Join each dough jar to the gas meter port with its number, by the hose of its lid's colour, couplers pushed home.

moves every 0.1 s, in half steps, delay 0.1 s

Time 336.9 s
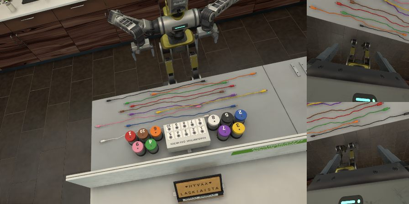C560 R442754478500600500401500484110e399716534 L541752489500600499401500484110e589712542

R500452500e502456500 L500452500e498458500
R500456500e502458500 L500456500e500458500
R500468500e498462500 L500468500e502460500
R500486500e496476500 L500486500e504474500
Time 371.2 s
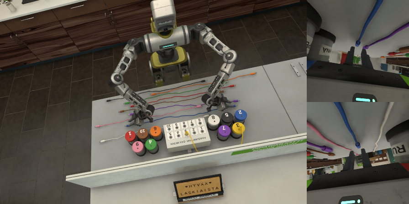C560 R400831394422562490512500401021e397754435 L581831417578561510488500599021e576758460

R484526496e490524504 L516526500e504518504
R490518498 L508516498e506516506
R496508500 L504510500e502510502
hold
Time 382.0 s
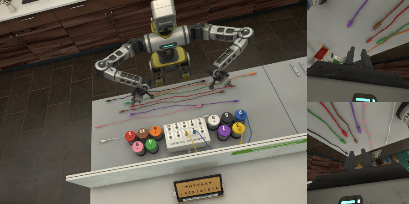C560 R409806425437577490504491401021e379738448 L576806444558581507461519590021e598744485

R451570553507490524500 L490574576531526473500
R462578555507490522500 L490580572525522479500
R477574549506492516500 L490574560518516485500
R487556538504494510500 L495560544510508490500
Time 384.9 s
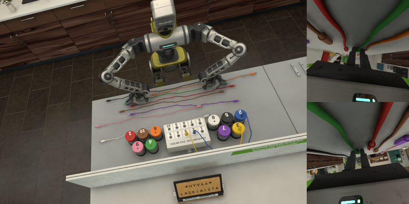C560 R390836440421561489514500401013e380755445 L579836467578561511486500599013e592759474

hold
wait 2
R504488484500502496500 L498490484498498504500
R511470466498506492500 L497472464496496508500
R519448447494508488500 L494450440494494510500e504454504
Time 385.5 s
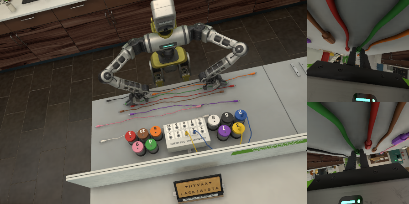C560 R391835437423562490513500401012e379754445 L579835464577563511485501599012e592758474

R524434435490510486500 L490434428492492514500
R522422431487516480500 L482422421486488518500
R518412434485520474500 L478416427481484521500
R512404442481524469500 L472410437477480525500
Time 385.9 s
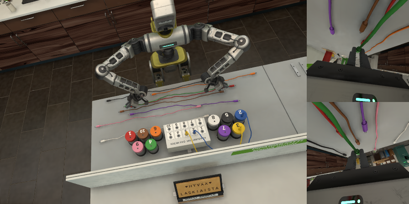C560 R396819423431572492502491400012e376745448 L576820449568572511477507597012e593748476

R507404450479528467500 L466408445475476529500
R503410458479528465500 L459406451473474531500
R501416464479528465500 L457404455471472533500e503460522
R501416464479528467500e481484533 L459406457471472533500
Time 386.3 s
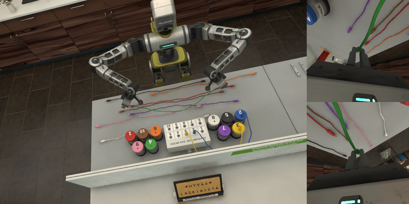C560 R397799413450586492478479405012e368739458 L568799437548587506457518588012e595740481

R503414462479530467500e487480528 L459410455473472533500
R505416454477530465500e494482518 L461416447473474533500
R508420444477530463500 L462424439473474531500
R510426434477530463500 L464432431473474529500
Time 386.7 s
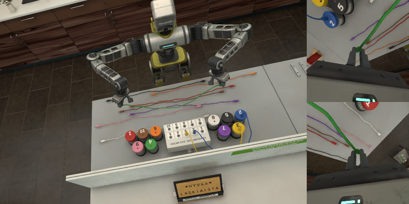C560 R398780404472595486451473417012e365735464 L560779426525597494435521573012e594733483

R514434422477530463500 L464440419473474531500
R521446409477530463500 L467448405473476531500
R523458399477530463500e531484469 L467460393473476531500
R525472391479528467500 L471474383473476529500
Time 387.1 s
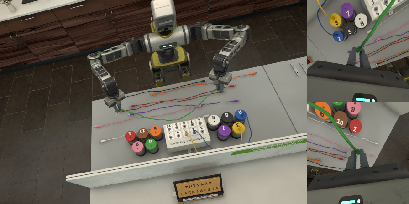C560 R402767386495597474427479435012e368733461 L552767408505597478418516555012e590730479

R527482387479524469500 L475486377475478525500e459504455
R529494387481522471500 L477496375477480523500e453510453
R529500389483522474500 L473500377477482523500e445514448
R539504393485518476500 L461504383479484523500
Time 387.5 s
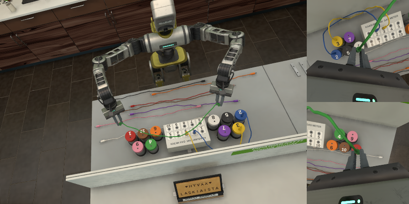C560 R408763362511591461412490453012e378731451 L547764381491592461408507538012e581731468

R553508401485514478500 L445508394483488520500
R566514424487508482500 L420512418490496516500
R571518450490502488500 L398514443494504512500
R563516478496498494500 L385518471500510506500
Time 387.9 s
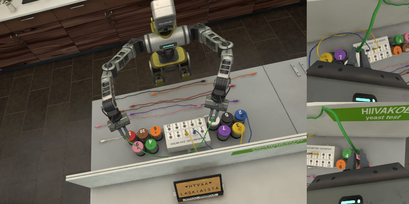C560 R421765343521584451408501461012e394735440 L532765360480585451405496532012e564736456

R548514495498496498500 L380518489504514504500
R534510501500496500500e508496498 L378518499504516502500e410504482
R532512503500496500500 L380520501504516502500e406506489
R552534509498492500500 L392536503498514502500e438514488
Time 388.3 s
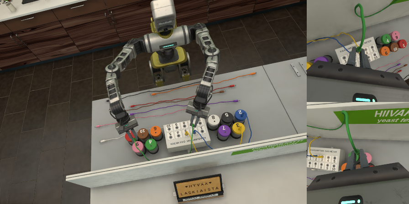C560 R431767341524583450409502459012e399736437 L506769358473586456409493542012e544738450

R570562514496490498500 L408556505492512500500e484526494
R556578516494494498500 L442572508486506498500
R530582515492498500500 L470580511482502498500
R512590514492498500500 L486590514484502500500
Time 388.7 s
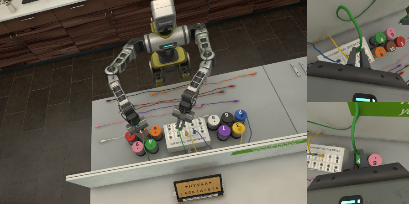C560 R442781344527582449411501455012e397739437 L489782359471583452412497548012e539743448

R506598508494500498500 L492600510490502500500
R502594502e492534498 L498594504496500500500e510538498
R500574500500500500500e500526498 L500574500
R500546502e504518494 L502546500
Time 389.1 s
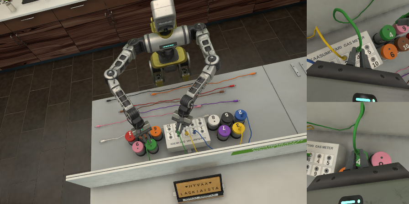C560 R443801346528579446411500455012e392748438 L487802360470579447413500548012e546751448

R500520502 L502520500
hold
hold
hold
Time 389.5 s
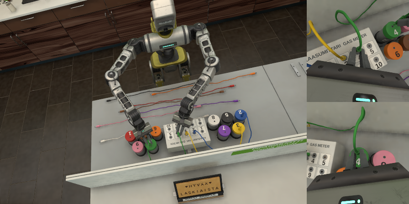C560 R443805346528580446411500454012e392750437 L488806360470579447413500548012e546754448

hold
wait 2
R500502500 L500502502
R500506502 L500506504
R500508502 L500508504
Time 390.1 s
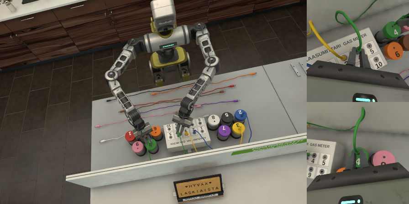C560 R443805346528580446411500454012e392750437 L488806361470579447413500548012e546754448

R500510500 L500510502
R500512500 L500512500
R500516500 L500516498
R498526500502500502500 L502528498504500498500
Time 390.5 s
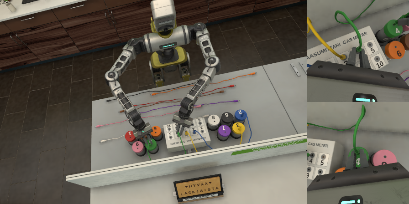C560 R443808346528580446411500454012e392751437 L488808361470579447412500548012e547755448

R496538498506500502500 L506540498
R496550498508500504500 L508550498508500496500
R494556498510500504500 L510556498510500494500
R494566496512500504500 L510566496512498494500
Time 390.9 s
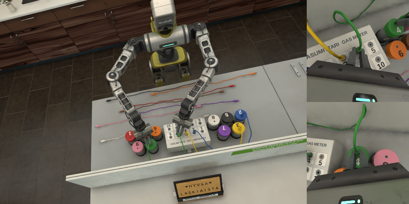C560 R443810346528579446411500454012e394753437 L487810361469579447413499549012e545758448

R494574496514500506500 L512574496514498492500
R494568496 L512568496
R494564498512500506500 L512564496
R494548498508500504500 L508548498510498494500
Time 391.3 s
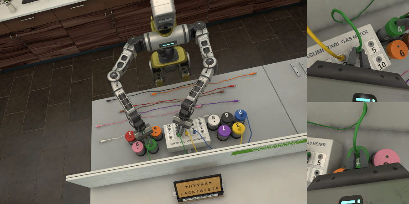C560 R443811346528580446411501454012e395755436 L487812361469579447413499549012e544759447

R496528500504500504500 L506528500506498496500
R498510500502500502500e494486504 L504512502502498496500
R500496500500500500500 L502496502500498498500
R500494500 L502494502
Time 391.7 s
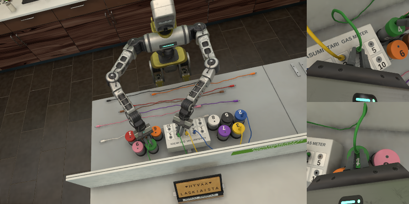C560 R443811346528579446411500454012e392753437 L487812361469579446413499549012e546758448

L502494502500500498500
hold
hold
R500492500498500500510 L502494502500500500510
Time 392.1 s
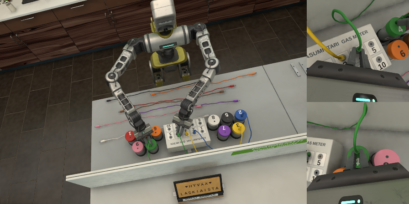C560 R443811346528579446411500454012e392752437 L487812361470579446413500549012e546758448

R500492500498500500509 L502494502500500500509
hold
hold
R498502502 L500498502
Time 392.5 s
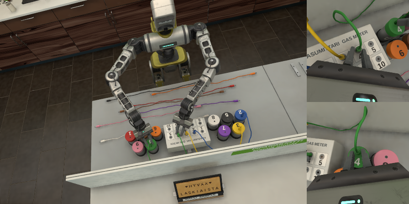C560 R443809346528579445411500454021e392752437 L488811361470579446413500549021e547757448

R496482514 L506478512
R489460528502500502500 L513458524500500498500e532462507
R483440550504496508500 L525438545504504492500e546446513
R480430571508490516500 L532428565510508484500e549438519
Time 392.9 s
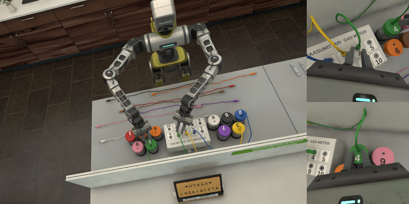C560 R442804351527580446411499454021e389749439 L490804365471580447413501549021e550753449

R480428589513484524500 L540424579517512478500e545434523
R477434599517480530500 L544430587521516475500e537436525
R473448605521476537500 L550442589521518471500
R471462605523474541500e483460528 L558454588521518469500
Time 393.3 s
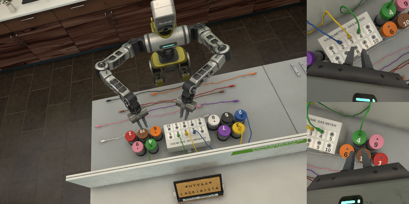C560 R437789370517588457419487442021e380739447 L498789382481589459419509558021e560739454

R469480599525472543500e491464522 L564470582521516469500
R465500593525472543500e494476516 L566486576521514471500
R464516585525472543500e498484510 L566500568521514473500
R464524579525472543500 L566508562519514475500
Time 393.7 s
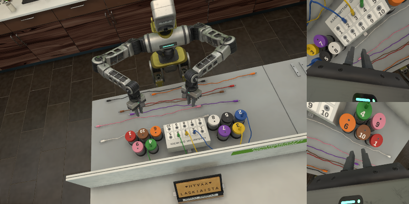C560 R429785391495596473439476425021e377732452 L512783400498596474429517568021e568730460

R466530573523474541500 L568518560519514475500
R468532563521476537500 L574524558519514475500
R479524541515484526500 L584530562521516473500e537498527
R489514522508492514500 L596536571521516469500e539498531
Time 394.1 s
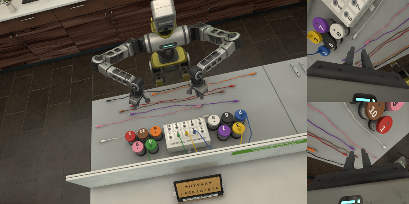C560 R422791406472595485462474411021e377730453 L528787413514598486440520578021e575730465

R494508512504494508500 L600536575523518467500e541504533
R492508512506496508500 L600536575523518467500e539508533
R492508512506496508500 L600536573523518467500e537508533
R494510514506494508500 L600534571523518467500
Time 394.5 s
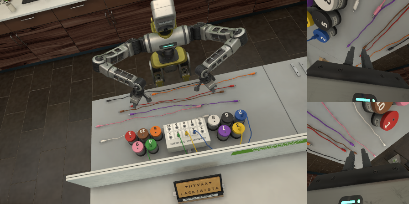C560 R420793409465593487467475409021e378730452 L549795429537593499456518588021e584730472

R485520528510488516500 L590530565521516469500
R477530543513482526500 L580530558519514473500
R471542553517478534500e518500485 L573534554517512474500
R468554561521474541500 L565540552517512476500
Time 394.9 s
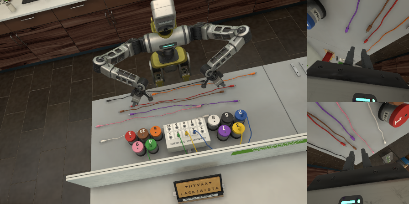C560 R416798416453587490481478404021e379731451 L568802443557582507471512595021e592733480

R466568563523474543500 L559554550517512476500
R468580561521474541500 L553566547517514474500e502528492
R475590553519478535500 L541578543515512476500e495534478
R483592544515482528500 L527584537513510480500e489544468
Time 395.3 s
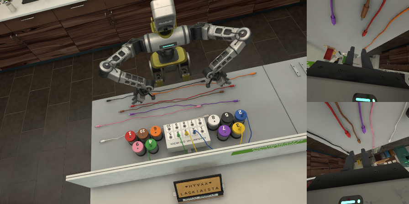C560 R409814429429570490505492400021e386735444 L581815454571569510482504598021e595739481

R491576528511488518500 L513574526508508486500e483542466
R496556516506494510500 L504556516506506492500
R498530508502498504500 L500530508502502496500
hold
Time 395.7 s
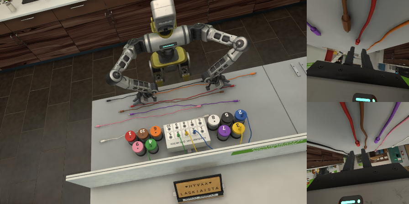C560 R407829435422561489513500401021e396746436 L583829459578562510487500599021e591748474

hold
hold
R490506494 L514506496
R480514489500500498500 L526514495e517510518
R476524489 L528522497e519528523
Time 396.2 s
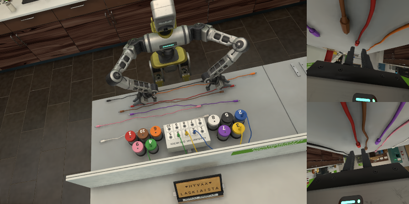C560 R406830434422561489514500401021e396747436 L584830459578562510487500599021e592749474

R480528491e484520506 L524528497e517532518
R486526496e484526506 L516526498e514528512
R492518498e490522504 L508518500e510520508
R496508500e496510502
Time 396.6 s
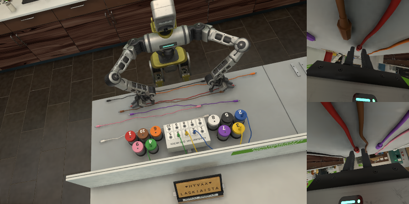C560 R402835432422562490513500401021e393751437 L590835459578562510487500599021e595754479

Re496504502 L502502500
hold
hold
R500502500500498500479 L500502500502500500479
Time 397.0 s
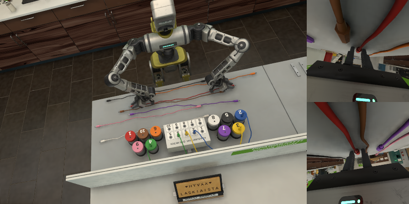C560 R401836432422562489513500401021e392753437 L590836459578562510487500599021e595756479

hold
R500500500 L500502502
hold
hold
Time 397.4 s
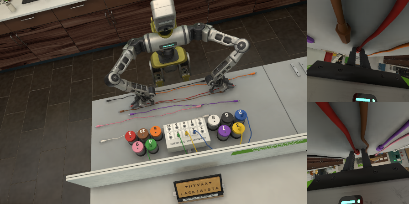C560 R401836432422562489514500401021e392753437 L590836458578561510487500599012e595756479

hold
hold
hold
R506478492498504496500 L498480494498496504500
R510452484496506492500 L492454484494494508500
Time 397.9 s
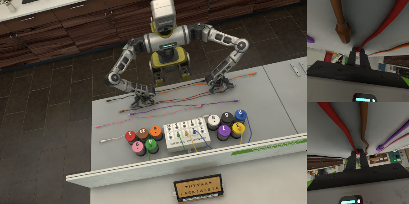C560 R401836432422562489514500401012e392753437 L590836458578561510487500599012e595756479

R515424474492510488500 L485424470490492512500
R517404466489516482500 L479406461488488516500
R513394462485522474500 L471398457483482522500
R507394462481526469500e448444555 L465398457479478525500
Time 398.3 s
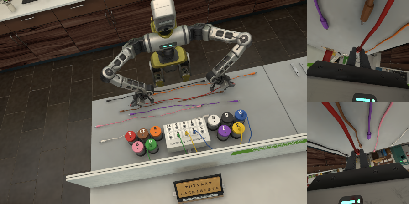C560 R405821427428569491506493400012e385743442 L587821453572569511480505598012e598748484

R501400464477528467500 L459402459475476529500e503458522
R497406466477530465500 L453408461473474531500
R493416468479530465500 L449408461471472533500
R493422468481530467500 L449410459471470533500
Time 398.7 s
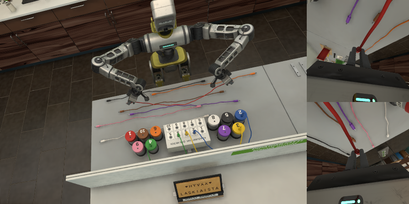C560 R405799419446584492482479404012e373734455 L578800444553584508461516591012e599739489

R495422464479530465500 L451414455473470533500
R495420458477530463500 L453420449473472533500e490472498
R495422446477532463500 L454424441471474533500e486472494
R496426434477532463500 L456428431471474531500
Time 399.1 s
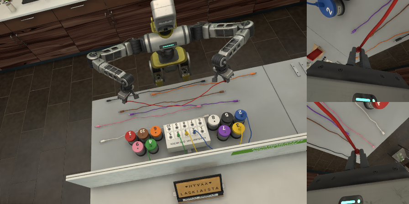C560 R404781411468594488454474415012e366733464 L568780434530595498437521575012e598733490

R498434416477532463500 L458438413473472531500
R501442402475532463500e516484486 L459446399473472533500
R501458390477528465500e527482473 L465458387475476531500
R503470382479526469500 L471470379475478527500
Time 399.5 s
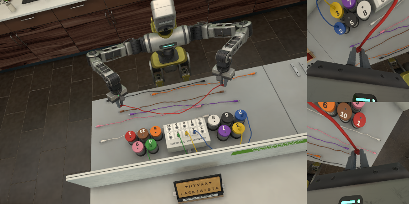C560 R404766394492597477428478434012e368731463 L558766415508598481419517556012e593729484

R505484378483524474500 L477484373477480523500
R505492378483520476500 L481494373479482521500e448504441
R507496378483518478500 L483496373481482519500e438506440
R505496386485518480500 L483496379482482517500e432512438
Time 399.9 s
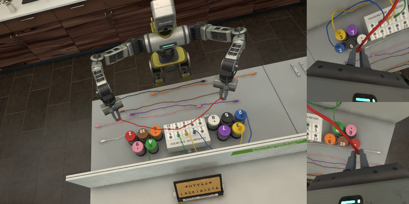C560 R405761368508593464414488451012e377730453 L553761389493594466409508540012e583729472

R506500418490514486500 L484502412486488514500e447512455
R503504454494508492500 L487504448492494508500
R503502472496506496500 L489502468494496504500
R503504472498506494500 L489502472496496504500
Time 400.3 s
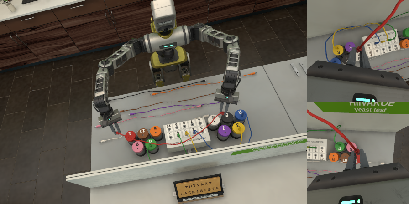C560 R406761350514589457408496461012e390731443 L549761369487589457405501531012e571731461

R503504470498504494500 L489506470498498506500
R501504470498504496500 L489506468496498506500
R501502472498506496500 L487502468496496506500
R504510488502506496500 L473508479500498506500
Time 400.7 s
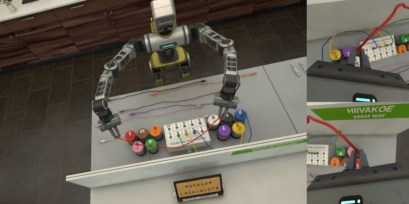C560 R406761343516588455407499464012e400733438 L547762362484587454404498529012e564733457

R504522510508504496500 L450524495504502506500
R497528526512504496500 L436530504504506504500
R499530532510504498500 L440532508504506504500
R503532534 L458534511500504502500
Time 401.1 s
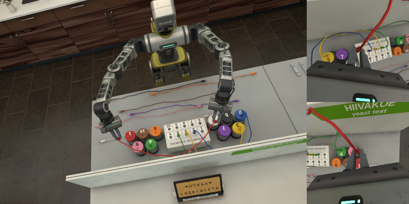C560 R407766344517589459405503468012e401735437 L537766360480587455405493530012e559736454

R503534536498500500500e419502542 L472536513496504502500
R503536538494500498500 L474538515494504502500e536508513
R505538538494500498500 L474538515494502500500e530508511
R505548538488500498500 L478544513490502498500e534514513
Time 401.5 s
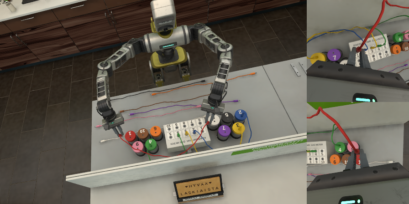C560 R407773352517589458405503469012e384736445 L529774363477586454406493533012e564738455

R505560538478500497500 L486558512484502498500e542520517
R507572540472500495500 L490568514482500498500
R509586530478498495500 L492584510486500500500
R506598516490498498500 L494598506492500500500
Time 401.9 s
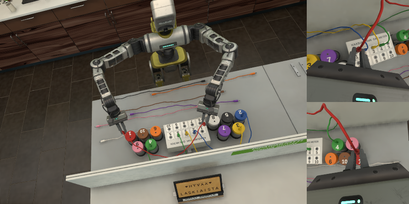C560 R408786360518582445405501470012e369742456 L526786365479581446406498534012e572742459

R504586504496498500500 L498588502
R502562502 L500562500
R500532502 L500530500e498506500
Re502496498 Le498498500
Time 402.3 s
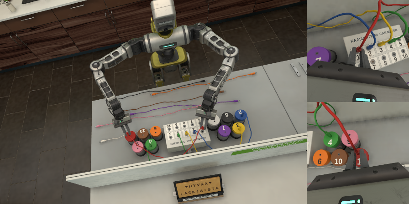C560 R409804362520578441405500468012e366749458 L525804366479579443406500534012e574751459

hold
hold
hold
hold
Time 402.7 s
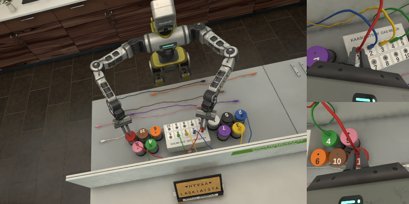C560 R409805362520578441405500468012e366748458 L525805366479579443406500534012e574751458

hold
hold
hold
hold
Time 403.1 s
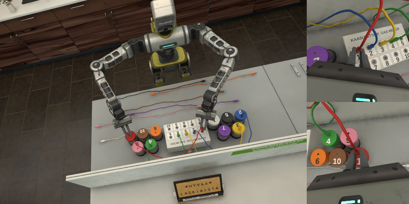C560 R409805362520578441405500468012e366748458 L525805366479579443406500534012e574751458

R500508500 L500508502498500500500
R500518500 L500516502
R500520500502500500500 L502520500
R500518500 L502518498502500500500
